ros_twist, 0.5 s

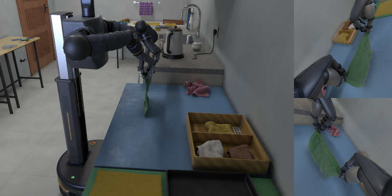R 400 -191 240, -7 -4 -100, 87 49 -8, 0, tips 15 41 125, 18 49 125, 3 51 126, -12 47 121, -28 49 109. L 403 13 241, -8 5 -100, -86 51 9, 0, tips 13 -37 125, 19 -52 126, 4 -51 126, -13 -47 122, -28 -49 109. Base. Camera 558 -1333 670, -11 89 -43, 99 14 2

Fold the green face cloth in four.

right_twist: {linear: {x: 0.097, y: -0.003, z: -0.034}, angular: {x: 0.00, y: -0.01, z: 0.00}}
right_gripper: {position: 0.000}
right_thumb: {thumb_x: 0.000, thumb_y: 0.000, thumb_z: 0.000}
right_index: {index_x: 0.000, index_y: 0.000, index_z: 0.000}
right_middle: {middle_x: 0.000, middle_y: 0.000, middle_z: 0.000}
right_ring: {ring_x: 0.000, ring_y: 0.000, ring_z: 0.000}
right_little: {little_x: 0.000, little_y: 0.000, little_z: 0.000}
left_twist: {linear: {x: 0.097, y: -0.001, z: -0.034}, angular: {x: -0.01, y: -0.02, z: 0.00}}
left_gripper: {position: 0.000}
left_thumb: {thumb_x: 0.000, thumb_y: 0.000, thumb_z: 0.000}
left_index: {index_x: 0.000, index_y: 0.000, index_z: 0.000}
left_middle: {middle_x: 0.000, middle_y: 0.000, middle_z: 0.000}
left_ring: {ring_x: 0.000, ring_y: 0.000, ring_z: 0.000}
left_little: {little_x: 0.000, little_y: 0.000, little_z: 0.000}
cmd_vel: {linear: {x: 0.000, y: 0.000}, angular: {z: 0.000}}
